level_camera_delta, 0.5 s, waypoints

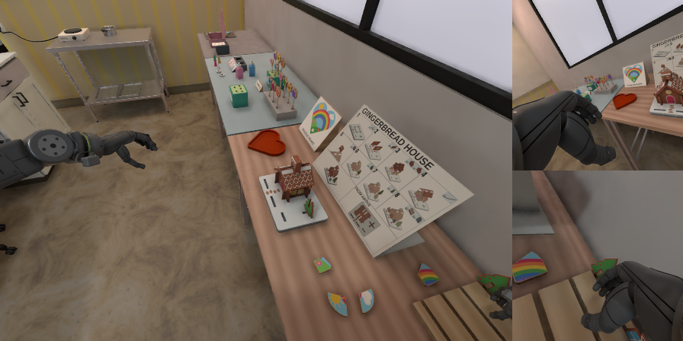R 591 622 128, -12 99 -2, 73 10 67, 36, tips 12 15 104, 18 64 105, 3 64 105, -11 64 103, -23 66 92. L -296 402 437, 39 90 18, -34 32 -88, 45, tips 12 -10 104, 18 -68 106, 4 -68 105, -10 -69 102, -23 -70 92. Base. Camera 703, 0 72 69, 100 0 0

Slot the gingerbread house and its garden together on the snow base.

R576514517536550504499t500501499m500500500l500500500 L500500500500500500500t500500500i500501500m500500500r500500500l500500500 B500500500
